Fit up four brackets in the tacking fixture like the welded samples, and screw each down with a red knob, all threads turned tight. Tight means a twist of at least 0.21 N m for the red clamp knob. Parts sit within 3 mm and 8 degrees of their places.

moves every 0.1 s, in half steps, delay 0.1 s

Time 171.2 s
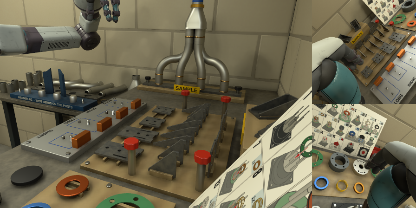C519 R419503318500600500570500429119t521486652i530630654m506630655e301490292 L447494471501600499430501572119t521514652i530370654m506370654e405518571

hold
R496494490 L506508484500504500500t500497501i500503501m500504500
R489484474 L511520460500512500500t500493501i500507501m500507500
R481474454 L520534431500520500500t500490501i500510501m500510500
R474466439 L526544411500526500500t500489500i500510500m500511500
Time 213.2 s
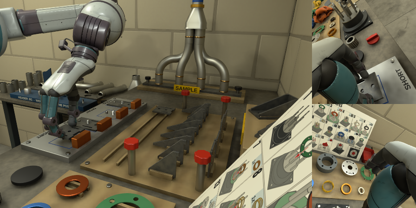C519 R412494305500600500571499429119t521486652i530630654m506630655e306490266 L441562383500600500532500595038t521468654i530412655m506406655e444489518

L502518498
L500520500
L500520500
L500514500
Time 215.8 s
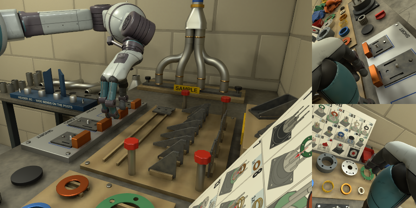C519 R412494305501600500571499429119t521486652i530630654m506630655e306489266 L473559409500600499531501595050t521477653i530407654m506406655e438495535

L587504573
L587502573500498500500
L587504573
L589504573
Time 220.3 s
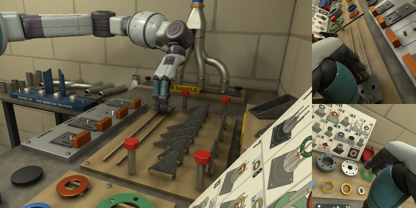C519 R413494305500600500571499429119t521486652i530630654m506630655e306489266 L506564438500600499531501595039t521470653i530415654m506408654e437501537

hold
hold
L500500500
L498498500
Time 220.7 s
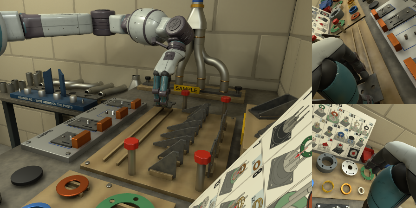C519 R412494305500600500571499429119t521486652i530630654m506630655e306489266 L506561438500600499531501595039t521470653i530415654m506408654e437500537

L487486498
L471478495
L445478490
L424488488
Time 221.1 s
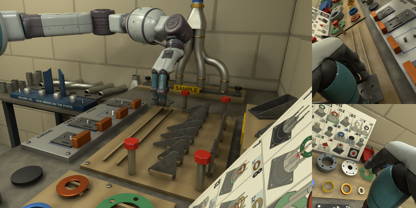C519 R413494305500600500571499429119t521486652i530630654m506630655e306489266 L504559437500600499531501595039t521470653i530415654m506408654e436499539

L414496485
L414498485500498502500
L414496485
L414496485e481504532
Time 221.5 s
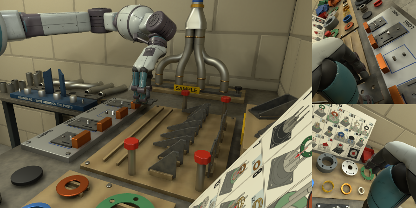C519 R412494305500600500571499429119t521486652i530630654m506630655e306489266 L488557434501600499531500595039t521470653i530415654m506408654e431497546

L414496483
L414498485500500502500
L416502487
L426508487
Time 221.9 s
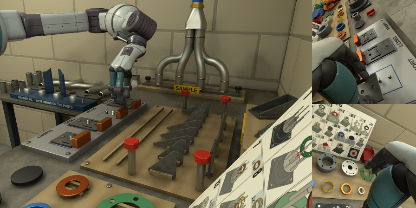C519 R412494305500600500571499429119t521486652i530630654m506630655e306489266 L470557431500600500530500595039t521470653i530415654m506408654e427497552

L457520490
L487528494
L504522497
hold
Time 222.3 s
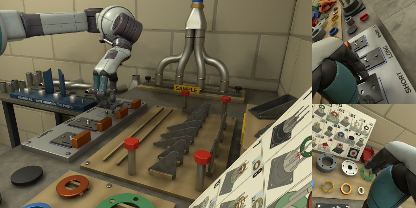C519 R412494305501600500571499429119t521486652i530630654m506630655e306489266 L460560429500600500530500595039t521470653i530415654m506408654e425498555

hold
hold
hold
hold
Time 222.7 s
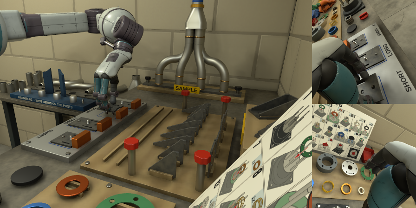C519 R412494305500600500571499429119t521486652i530630654m506630655e306489266 L460561429499600500530500595039t521470653i530415654m506408654e425498554

L504506499
L506512497
L504516497
L502516498
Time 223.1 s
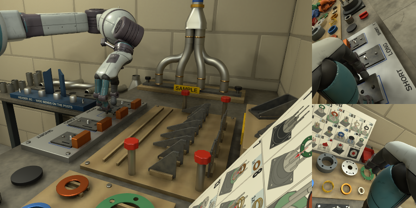C519 R412494305500600500571499429119t521486652i530630654m506630655e306489266 L461563429499600500530500595039t521470653i530415654m506408654e426498554

L500518500
L500520500
L500514500
hold
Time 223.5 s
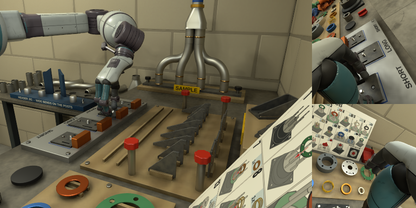C519 R412494305500600500571499429119t521486652i530630654m506630655e306489266 L461567429499600500530500595039t521470653i530415654m506408654e426499553

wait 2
L498502500m500504499
Lt501492498i499504499m500502499
Lt501500500i499497500m500501500
Lt501506500i500493500m500499500
Lt501507500i500492500
